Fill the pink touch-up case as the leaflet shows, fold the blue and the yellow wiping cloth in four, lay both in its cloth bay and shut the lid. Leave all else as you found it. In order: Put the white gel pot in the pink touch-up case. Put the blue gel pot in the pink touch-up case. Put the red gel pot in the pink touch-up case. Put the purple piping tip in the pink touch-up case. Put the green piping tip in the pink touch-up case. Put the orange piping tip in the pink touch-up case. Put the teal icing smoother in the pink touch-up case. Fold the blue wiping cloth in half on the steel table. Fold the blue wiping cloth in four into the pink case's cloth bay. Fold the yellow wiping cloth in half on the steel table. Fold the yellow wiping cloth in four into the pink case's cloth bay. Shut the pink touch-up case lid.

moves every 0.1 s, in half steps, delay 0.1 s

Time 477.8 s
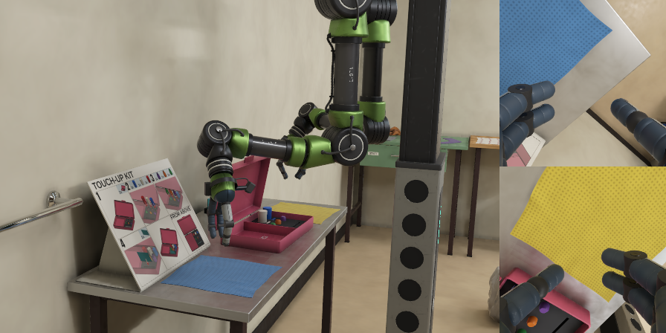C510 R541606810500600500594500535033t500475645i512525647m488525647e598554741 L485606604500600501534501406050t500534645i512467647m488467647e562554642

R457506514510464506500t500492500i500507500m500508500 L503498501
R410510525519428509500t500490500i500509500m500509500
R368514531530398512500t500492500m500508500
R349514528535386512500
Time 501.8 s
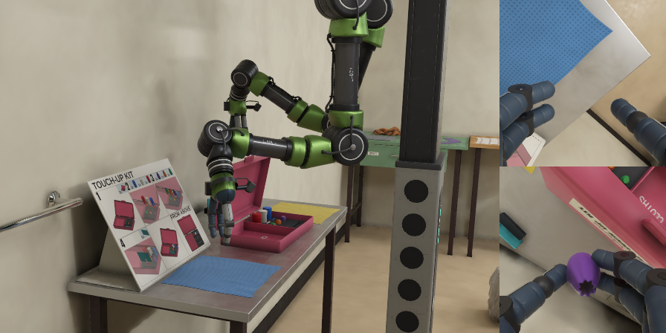C510 R495567766501600494536495407019t500480645i512516647m488516647e576552746 L485606604500600501534501406050t500534645i512467647m488467647e562554643

R650516468497510483500
R643542463498506476500
R632558465499504470500
R624572470501502469500
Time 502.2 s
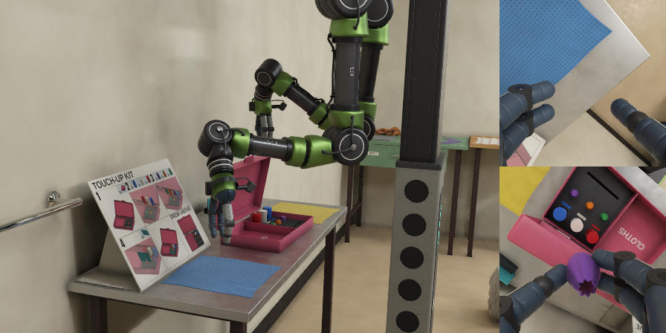C510 R517571761510599493531491406019t500480645i512516647m488516647e593554745 L485606604500600501534501406050t500534645i512467647m488467647e562554643

R619586477501498467500
R607604489503494470500
R591624505505488476500
R566636517505482485500
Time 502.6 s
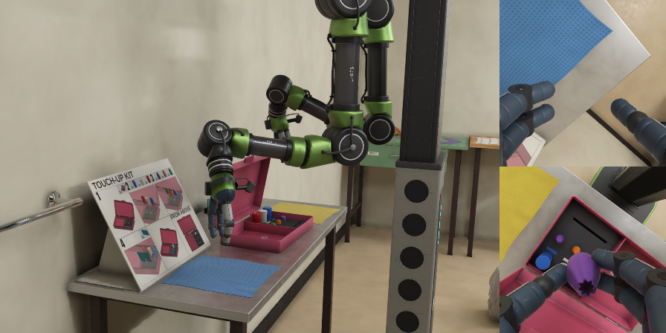C510 R534585759525597496532487406019t500480645i512516647m488516647e608553745 L485606604500600501534501406050t500534645i512467647m488467647e562554642

R537638524503480494500
R513630527503480501500
R495618524501482506500
R485604522501484509500
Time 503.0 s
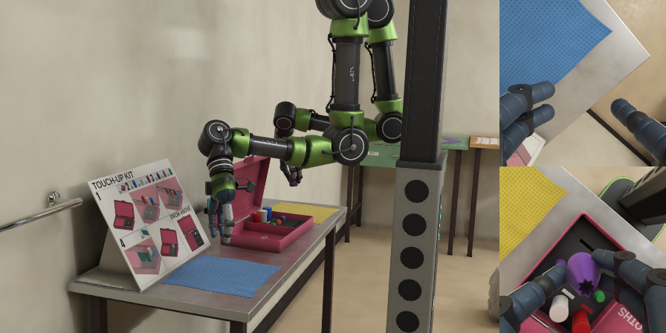C510 R538606763528596500541488410019t500480645i512516647m488516647e615552744 L485606604500600501534501406050t500534645i512467647m488467647e562554642

R479594519499486510500
R473588518499490510500
R469584518
R471570514
